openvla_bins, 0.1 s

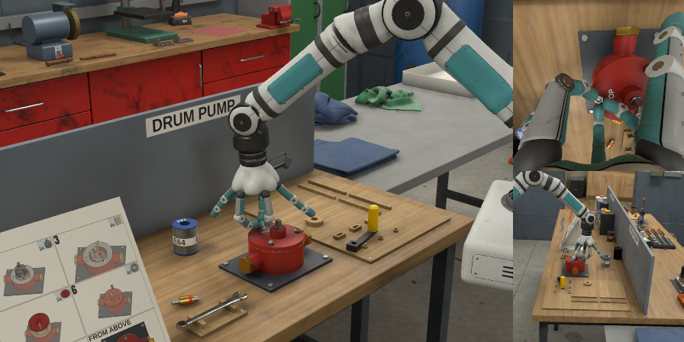R 8 120 1656, 10 93 36, -19 37 -91, 13, tips 0 -15 133, 110 -36 132, 8 12 133, -8 12 133, -111 -36 130. Base. Camera 1613, -1 -94 -35

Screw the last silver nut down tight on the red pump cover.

128 128 128 128 129 128 13 128 131 128 128 128 128 127 126 128 129 126 128 128 128 128 128 128 128
